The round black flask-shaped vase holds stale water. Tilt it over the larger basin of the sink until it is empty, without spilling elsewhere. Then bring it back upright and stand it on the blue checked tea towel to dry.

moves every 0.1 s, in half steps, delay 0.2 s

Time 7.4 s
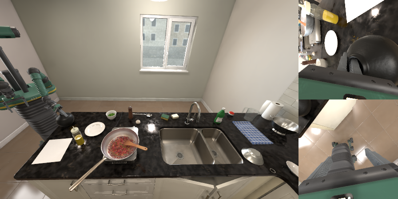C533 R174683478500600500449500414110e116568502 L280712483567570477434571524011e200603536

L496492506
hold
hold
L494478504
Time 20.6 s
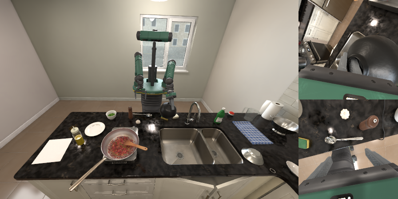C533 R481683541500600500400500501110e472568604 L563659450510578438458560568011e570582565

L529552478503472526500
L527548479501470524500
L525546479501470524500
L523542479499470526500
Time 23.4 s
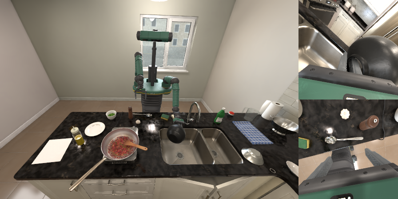C533 R482683542500600500400500501110e472568604 L586707425508531405417450476011e579622536

L498488502477496515500
L498488504479496513500
L496488504479498513500
L496488504479500511500
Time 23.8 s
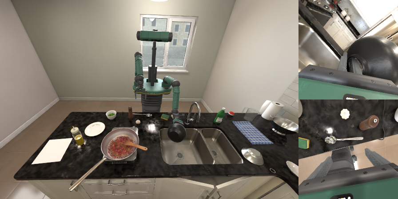C533 R482683542500600500400500501110e472568604 L586707424509517402423439483011e581629534

L498488504481500511500
L498484502483498513500
L498484502483498513500
L498482504481500511500
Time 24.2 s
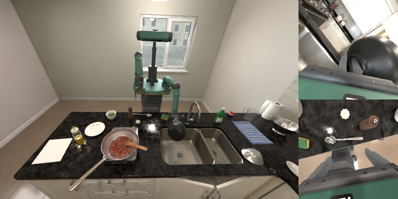C533 R482683542500600500400500501110e472568604 L586706424509506401427433490011e583635533

L498482506481500511500
L498478504481500513500
L498478504483502513500
L498474504483502511500
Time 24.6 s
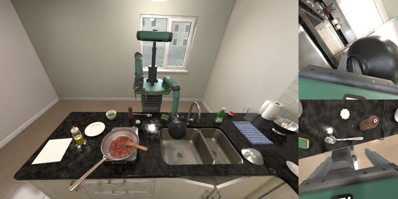C533 R482683542500600500400500501110e472568604 L586704424509493401433426499011e584641533

L498474504483500511500
L496472504483502513500
L496474506483502511500
L498470504483502511500
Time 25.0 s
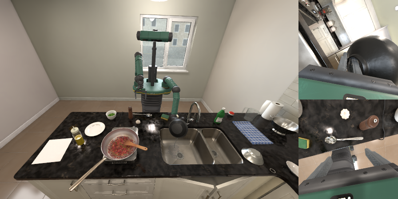C533 R482683542500600500400500501110e472568604 L586701424509483402438422508011e584646533

L498470504483502511500
L498466504483504513500
L498468506483504513500
L498464506483504511500
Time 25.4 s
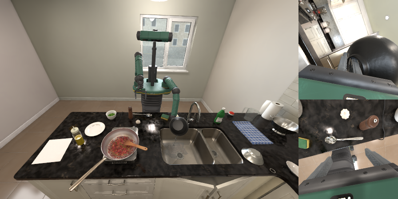C533 R482683542500600500400500501110e472568604 L586696424509472404443420518011e585650533

L498464506483504511500
L498464504483506513500
L498460504481506513500
L498458506483506513500
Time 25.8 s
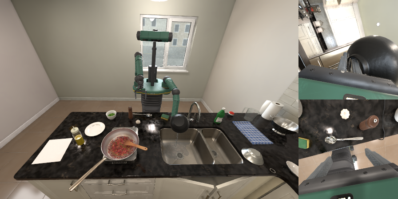C533 R482683542500600500400500501110e472568604 L586689425508459409452418532011e585653534

L498458506483506513500
L500464506487506511500
L498472506490506509500
L498480504494504506500
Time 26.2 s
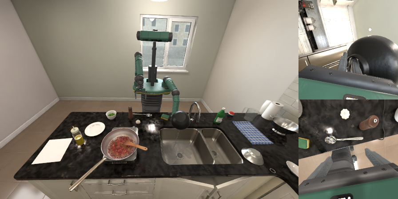C533 R482683542500600500400500501110e472568604 L586683425508450414460419543011e585656534

hold
hold
hold
hold
